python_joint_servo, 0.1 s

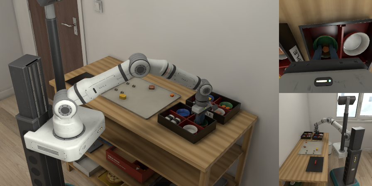R joints -33 58 62 0 60 56, 644 383 27, 0 -1 -100, -39 -92 1, 26. Torso joints 516. Base. Camera 911 -1049 1073, -34 78 -52, 92 40 0
arm.servo_j([-0.583, 1.020, 1.075, -0.006, 1.053, 0.986])
arm.gripper.move(0.026)
torso.move(0.516)
base.move(0.000, 0.000, 0.000)

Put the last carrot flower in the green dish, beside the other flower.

arm.servo_j([-0.583, 1.002, 1.078, -0.006, 1.069, 0.986])
